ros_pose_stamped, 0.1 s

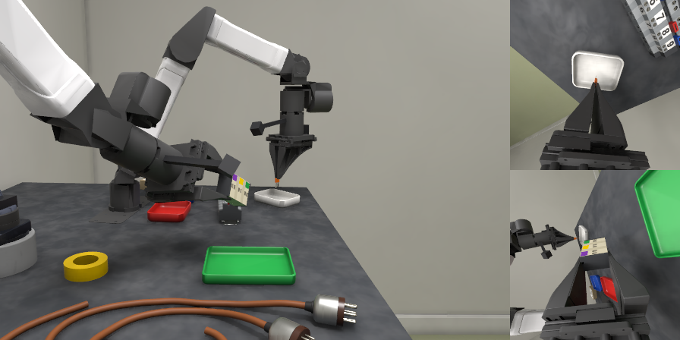R 318 115 111, 44 76 -49, -5 -52 -85, 39. L 388 413 70, 3 0 -100, -76 65 -2, 3. Camera 426 -495 264, -10 97 -20, 99 11 3
right_pose: {position: {x: 0.3178, y: 0.1152, z: 0.1112}, orientation: {x: -0.852, y: 0.131, z: -0.186, w: 0.472}}
right_gripper: {position: 0.0393}
left_pose: {position: {x: 0.3882, y: 0.4128, z: 0.0700}, orientation: {x: -0.416, y: 0.909, z: -0.006, w: 0.011}}
left_gripper: {position: 0.0028}

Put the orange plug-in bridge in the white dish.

right_pose: {position: {x: 0.3177, y: 0.1152, z: 0.1112}, orientation: {x: -0.851, y: 0.131, z: -0.187, w: 0.472}}
right_gripper: {position: 0.0345}
left_pose: {position: {x: 0.3871, y: 0.4156, z: 0.0496}, orientation: {x: -0.418, y: 0.908, z: 0.003, w: 0.015}}
left_gripper: {position: 0.0000}
